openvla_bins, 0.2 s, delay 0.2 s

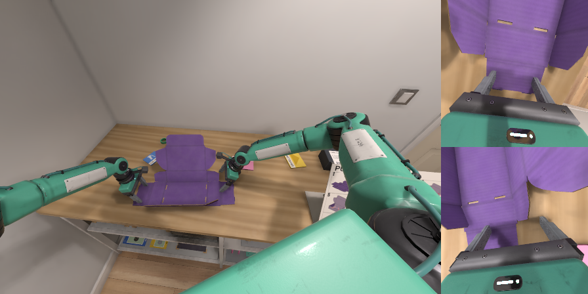R 6 168 861, -47 63 62, -1 -70 71, 110. L -382 221 821, 20 70 69, 0 70 -71, 80. Base. Head -23 45. Camera 750, 0 -71 -70

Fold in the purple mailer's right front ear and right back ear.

128 141 114 128 123 122 254 128 128 128 128 128 128 186 128 128 128 128 128
